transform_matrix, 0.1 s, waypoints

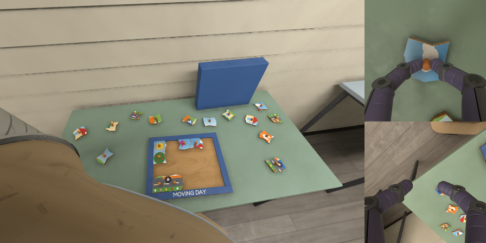R 320 -289 326, 0 0 -100, 0 100 0, 33, tips 0 -25 146, 0 25 146. L -4 591 27, 1 0 -100, 74 68 0, 8, tips 0 14 146, 0 -10 147. Base. Head 31 52. Camera 82 41 628, 53 32 -78, 52 -85 0
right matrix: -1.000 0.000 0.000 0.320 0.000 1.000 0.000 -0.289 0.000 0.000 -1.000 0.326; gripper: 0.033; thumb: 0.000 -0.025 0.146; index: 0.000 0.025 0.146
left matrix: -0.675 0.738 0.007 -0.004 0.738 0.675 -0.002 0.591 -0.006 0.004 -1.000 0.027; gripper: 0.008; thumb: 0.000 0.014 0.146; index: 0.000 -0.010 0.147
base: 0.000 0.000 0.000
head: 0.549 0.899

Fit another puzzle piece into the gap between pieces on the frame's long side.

right matrix: -1.000 -0.001 -0.012 0.320 -0.001 1.000 0.004 -0.289 0.012 0.004 -1.000 0.327; gripper: 0.034; index: 0.000 0.025 0.147
left matrix: -0.669 0.743 -0.003 -0.003 0.743 0.669 0.002 0.590 0.004 0.000 -1.000 0.036; gripper: 0.000; thumb: 0.000 0.007 0.144; index: 0.000 -0.001 0.144
head: 0.537 0.899
